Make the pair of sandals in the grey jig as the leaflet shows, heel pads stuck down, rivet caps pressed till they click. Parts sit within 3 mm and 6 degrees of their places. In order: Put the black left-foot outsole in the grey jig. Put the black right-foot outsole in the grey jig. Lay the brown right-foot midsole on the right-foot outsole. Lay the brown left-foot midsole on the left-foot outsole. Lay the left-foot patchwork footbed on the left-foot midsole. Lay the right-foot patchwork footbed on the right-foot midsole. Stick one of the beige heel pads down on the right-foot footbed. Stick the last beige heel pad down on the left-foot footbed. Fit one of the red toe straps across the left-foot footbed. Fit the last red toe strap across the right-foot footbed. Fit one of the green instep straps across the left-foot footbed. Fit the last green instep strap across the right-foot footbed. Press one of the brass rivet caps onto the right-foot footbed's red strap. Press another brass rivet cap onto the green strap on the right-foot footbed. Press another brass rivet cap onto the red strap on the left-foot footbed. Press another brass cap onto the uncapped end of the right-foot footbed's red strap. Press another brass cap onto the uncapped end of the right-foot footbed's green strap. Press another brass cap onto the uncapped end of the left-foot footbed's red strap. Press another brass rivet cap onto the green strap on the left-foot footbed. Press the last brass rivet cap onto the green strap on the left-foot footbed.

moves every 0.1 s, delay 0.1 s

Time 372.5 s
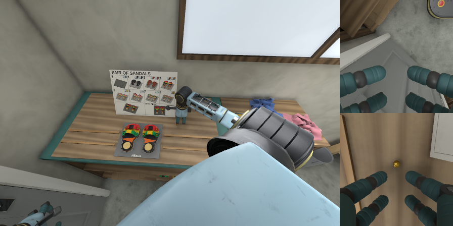C553 R516660356500600500506500600022t518481631i519519631m481519631r481481631e574603306 L392652236489598513563517424022t519519609i519481609m481481609r481519609e452618178 E460553

R500471499
R500478499
R500487499
hold
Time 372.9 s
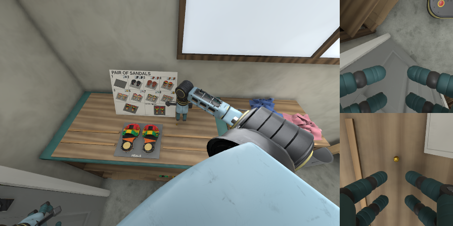C553 R516652356500600500506500600022t518481631i519519631m481519631r481481631e575600307 L392652236489598513563517424022t519519609i519481609m481481609r481519609e452618178 E460553

hold
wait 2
Rt500498501i500502501m500502501r500498501
Rt500486504i500513504m500513504r500486504
Rt500471504i500530504m500530504r500470504
